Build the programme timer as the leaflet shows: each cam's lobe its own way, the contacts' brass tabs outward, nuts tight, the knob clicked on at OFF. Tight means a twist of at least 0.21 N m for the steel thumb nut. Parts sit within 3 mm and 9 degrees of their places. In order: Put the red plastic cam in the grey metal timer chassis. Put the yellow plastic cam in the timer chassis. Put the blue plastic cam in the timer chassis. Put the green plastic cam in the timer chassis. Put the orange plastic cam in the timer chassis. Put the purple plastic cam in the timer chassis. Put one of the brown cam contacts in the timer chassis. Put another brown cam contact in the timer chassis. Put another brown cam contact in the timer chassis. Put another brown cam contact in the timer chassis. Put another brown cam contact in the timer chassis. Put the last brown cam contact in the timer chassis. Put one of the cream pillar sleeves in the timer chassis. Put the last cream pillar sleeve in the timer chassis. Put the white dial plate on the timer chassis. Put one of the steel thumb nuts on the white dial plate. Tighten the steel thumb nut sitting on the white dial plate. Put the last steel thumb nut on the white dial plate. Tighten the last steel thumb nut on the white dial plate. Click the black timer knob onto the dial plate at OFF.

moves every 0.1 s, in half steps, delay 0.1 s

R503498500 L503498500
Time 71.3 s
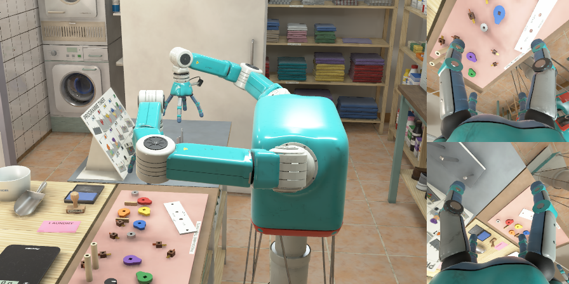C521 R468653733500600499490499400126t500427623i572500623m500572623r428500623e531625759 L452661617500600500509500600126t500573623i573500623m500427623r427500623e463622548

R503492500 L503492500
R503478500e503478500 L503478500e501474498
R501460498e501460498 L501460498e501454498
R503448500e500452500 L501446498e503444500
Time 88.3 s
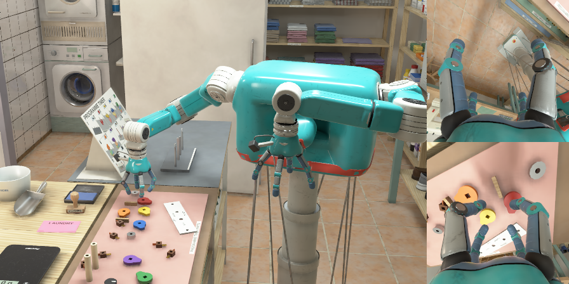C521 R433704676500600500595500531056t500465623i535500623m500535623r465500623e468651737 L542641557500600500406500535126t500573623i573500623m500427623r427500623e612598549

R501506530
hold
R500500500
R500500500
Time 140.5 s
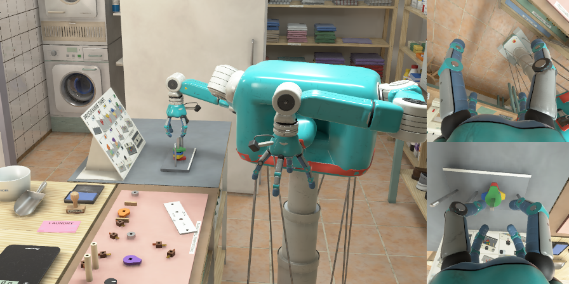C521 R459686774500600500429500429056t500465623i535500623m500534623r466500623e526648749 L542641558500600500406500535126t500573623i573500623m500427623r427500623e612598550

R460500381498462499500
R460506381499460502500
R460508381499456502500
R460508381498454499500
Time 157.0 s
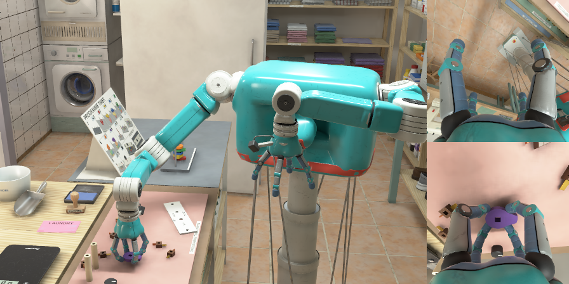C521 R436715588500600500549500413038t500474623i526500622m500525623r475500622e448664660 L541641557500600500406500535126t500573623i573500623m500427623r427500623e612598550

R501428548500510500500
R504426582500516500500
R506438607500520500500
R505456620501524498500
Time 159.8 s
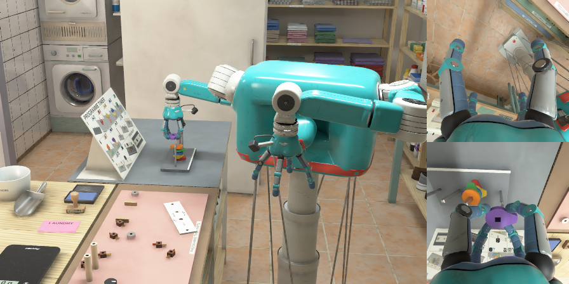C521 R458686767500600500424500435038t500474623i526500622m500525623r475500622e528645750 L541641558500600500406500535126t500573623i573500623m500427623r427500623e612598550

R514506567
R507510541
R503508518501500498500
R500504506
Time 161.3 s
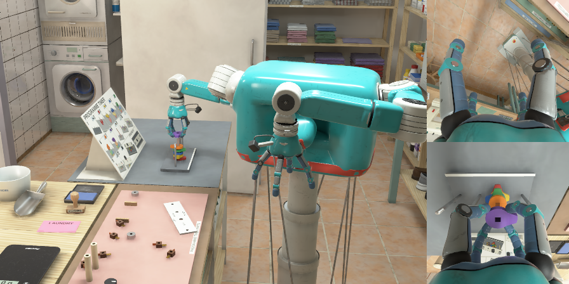C521 R461690780500600500423500436038t500474623i526500622m500525623r475500622e527645750 L541641557500600500406500535126t500573623i573500623m500427623r427500623e612598550

R500506500e495518490
R500510500e495518490
R500522500
R500536500
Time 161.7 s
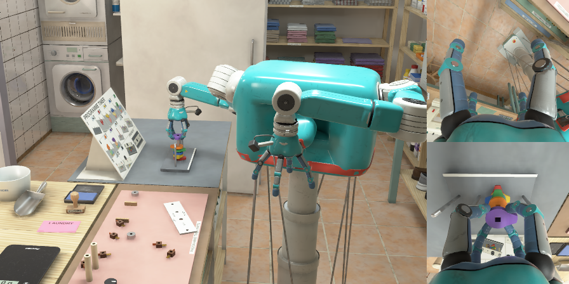C521 R461693780500600500423500436038t500474623i526500622m500525623r475500622e526648748 L541641557500600500406500535126t500573623i573500623m500427623r427500623e612598550

R500534500
R500526500i491500497r507500498
R500512500
hold
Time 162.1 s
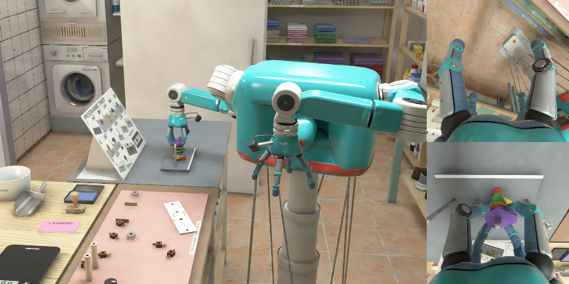C521 R461700780500600500423500436038t500474623i526500622m500525623r475500622e525651746 L541641558500600500406500535126t500573623i573500623m500427623r427500623e612598550

hold
R500498500t500503499i495500499m500495499r504500499
Rt500501500i499500500m500499500r501500500
Rt500498500i502500500m500501500r498500500
Rt500497500i503500500m500503500r497500500
Rt500496500i504500500m500504500r496500500
Rt500495500i505500500m500507500r495500500
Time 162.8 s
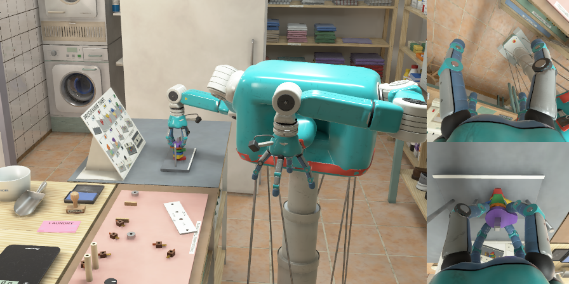C521 R461701780500600500423500436042t500471623i528500623m500527623r472500623e525652746 L541641557500600500406500535126t500573623i573500623m500427623r427500623e612598550

Rr495500500
hold
Rt500499500i502500500
Rt500499500
R500480500
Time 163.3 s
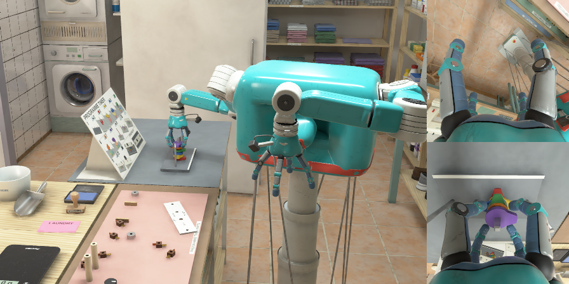C521 R461701780500600500423500436053t500467623i533500623m500533623r467500623e525652746 L541641557500600500406500535126t500573623i573500623m500427623r427500623e612598550

R502450501
R496432483500498500500t500505500i496500500m500495500r504500500
R485430447498494499500
R473448411498488499500i496500500e492506501
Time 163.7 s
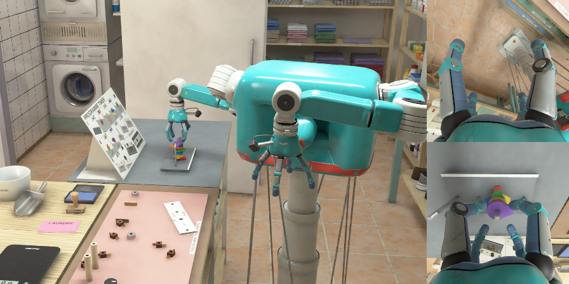C521 R461692778500600500423500436052t500467623i533500623m500533623r467500623e526648748 L541641558500600500406500535126t500573623i573500623m500427623r427500623e612598550

R466478386498482499500i497500500m500497499r502500500e482526490
R463500377497480497500t500505498i492500498m500492497r508500498
R462508375496478499500t500501500i498500500m500497500r501500500
R462512375494476498500t500504499i494500499m500494499r506500499
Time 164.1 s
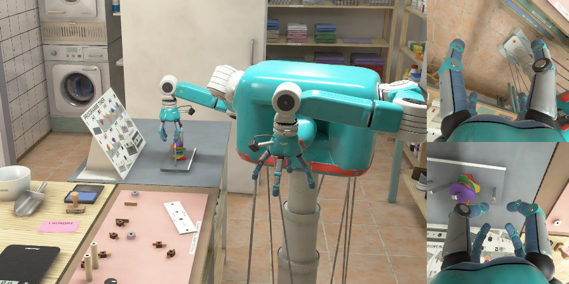C521 R454686755501600499431501427042t500472623i528500623m500527622r472500622e522652747 L541641557500600500406500535126t500573623i573500623m500427623r427500623e612598550

R462510375494474498500t500498501i503500501m500503501r497500501e446516499
R462510375496474499500m500504501e439510500
R462510375496474499500e428500504
R462510375494472498500e418502498
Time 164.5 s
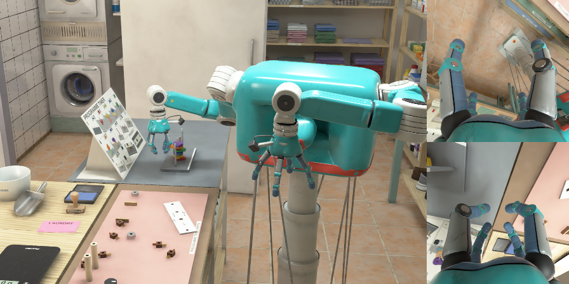C521 R447689731503600497445499417038t500474622i526500622m500525622r474500622e511656746 L541641557500600500406500535126t500573623i573500623m500427623r427500623e612598550

R463510377494472498500e407498494
R463510377494472498500e401496486
R463510377494472498500e392492479
R462510375493474499500e391494465
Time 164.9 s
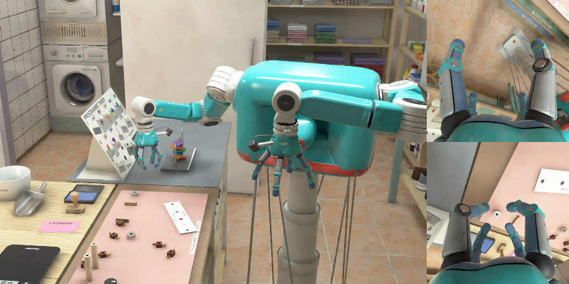C521 R437692700506600495465497406043t500472623i528500623m500528623r472500623e491656744 L541641557500600500406500535126t500573623i573500623m500427623r427500623e612598550

R463512377493474499500e391492455
R463510377493474499500e397500438
R462510378496476499500
R462512378494478500500
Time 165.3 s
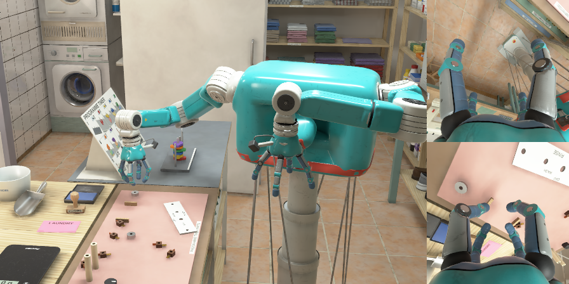C521 R429696673508599492485494401043t500472623i528500623m500528623r472500623e467655734 L541641557500600500406500535126t500573623i573500623m500427623r427500623e612598550

R462518381494480500500
R470526400497484500500
R479534435497490500500
R489530467496494502500
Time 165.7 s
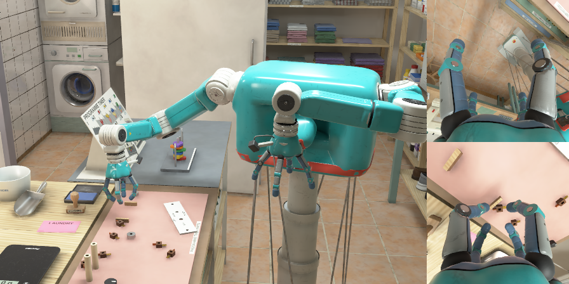C521 R421700648510599491499492400043t500472623i528500623m500528623r472500623e452658714 L541641557500600500406500535126t500573623i573500623m500427623r427500623e612598550

R498516490
R501504498
hold
hold
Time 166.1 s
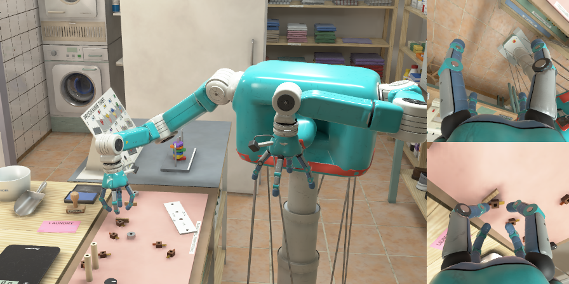C521 R420705643510599490502490401043t500472623i528500623m500528623r472500623e451660710 L541641557500600500406500535126t500573623i573500623m500427623r427500623e612598550

hold
hold
hold
R503516490482486508500t500504500i496500500m500495500r504500500
R505534478469474515500
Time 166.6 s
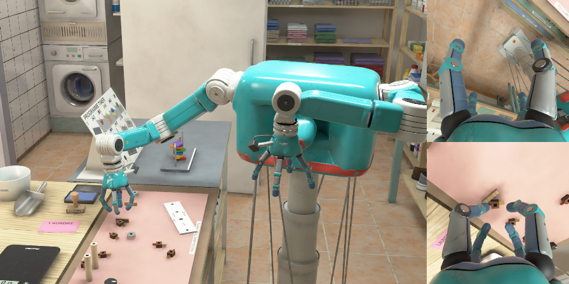C521 R420705643510599490502490401043t500472623i528500623m500528623r472500623e451660710 L541641557500600500406500535126t500573623i573500623m500427623r427500623e612598550

R506538484477480512500i496500500m500496500
R502532494490492505500t500502499i496500499m500496499r503500499
R500520500t500506498i491500497m500491497r508500497
R501504498t500501500i499500500m500498500r501500500
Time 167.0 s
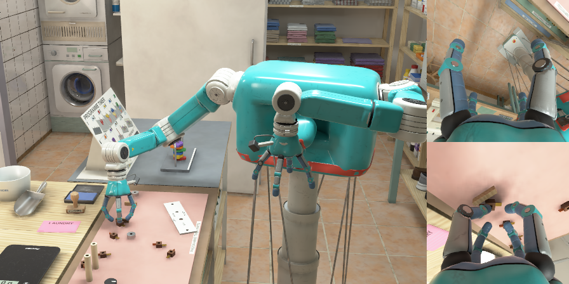C521 R420713640505597476516475405034t500476623i524500623m500524623r475500623e457664713 L541641557500600500406500535126t500573623i573500623m500427623r427500623e612598550

R503498490t500503500i495500499m500495498r505500499
R505496478t500496502i504500502m500505502r497500502
R505498473m500504501
R504498474t500495502
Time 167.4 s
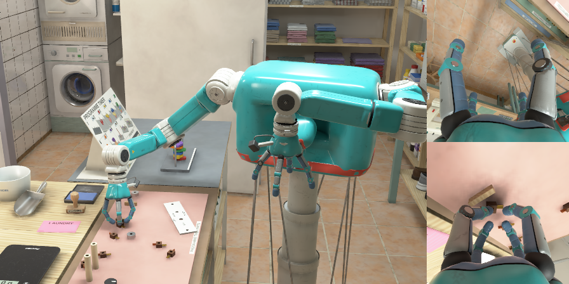C521 R421714637504597476516475405026t500480622i520500622m500519622r479500622e456665712 L541641557500600500406500535126t500573623i573500623m500427623r427500623e612598550

R503498484
R501496496t500492501i505500500m500505500r495500500
R500474503504504498500t500491501m500505500
R499452507510508495500t500491501
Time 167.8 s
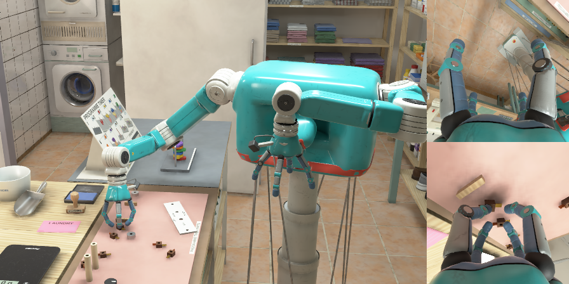C521 R421714633504597476516475404034t500476623i524500623m500524623r476500623e455666709 L541641557500600500406500535126t500573623i573500623m500427623r427500623e612598550

R495450515519516490500t500498500
R496464520524522487500t500502499
R497482516518514492500t500503499
hold
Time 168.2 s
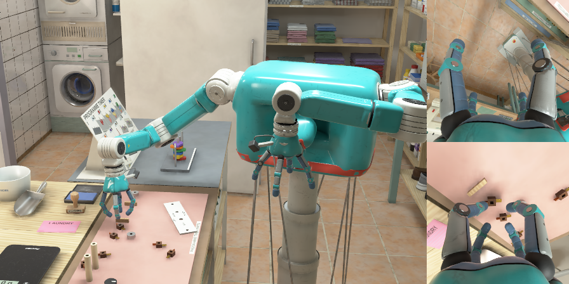C521 R421705636509599488504487401045t500469624i528500623m500528623r472500623e450662706 L541641557500600500406500535126t500573623i573500623m500427623r427500623e612598550

R500500503501500498500
Rt500501500
hold
hold
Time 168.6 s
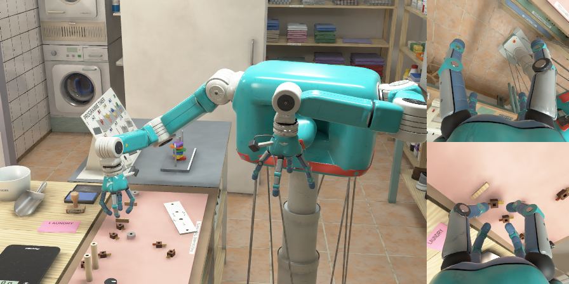C521 R421705637510599491502490401043t500472623i528500623m500528623r472500623e449661705 L541641557500600500406500535126t500573623i573500623m500427623r427500623e612598550

hold
R510516498
R515534495500498500500
R514542493500496500500
R510540495
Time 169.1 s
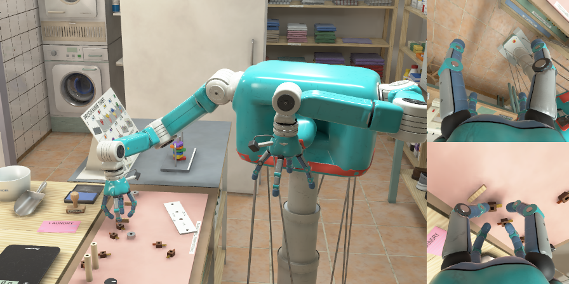C521 R422709636511599491503490401043t500472623i528500623m500528623r472500623e451663705 L541641557500600500406500535126t500573623i573500623m500427623r427500623e612598550

R507532498
R504522498
R503510500
Rt500504500i496500500m500496500r504500500
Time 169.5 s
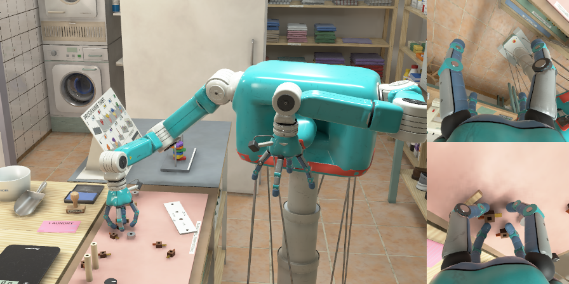C521 R424717635511599491504490401043t500472623i528500623m500528623r472500623e453666704 L541641557500600500406500535126t500573623i573500623m500427623r427500623e612598550

Rt500509500i492500500m500492500r508500500
Rt500503499i494500498m500495498r505500498
Rt500504499i492500498m500493498r507500498
Rt500503500i497500500m500498500r502500500
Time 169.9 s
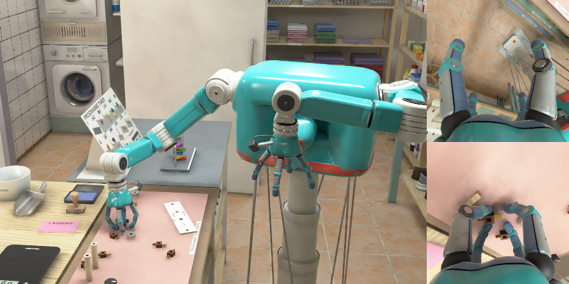C521 R424718635510599491504490401031t500478623i523500623m500523623r477500623e453666704 L541641557500600500406500535126t500573623i573500623m500427623r427500623e612598550

Rt500503501m500498502r502500502
R500496500t500498501i498500502m500498502r496500502
Rt500500499i500500501m500501500r501500500
R500494500t500504498i495500497m500495497r506500497
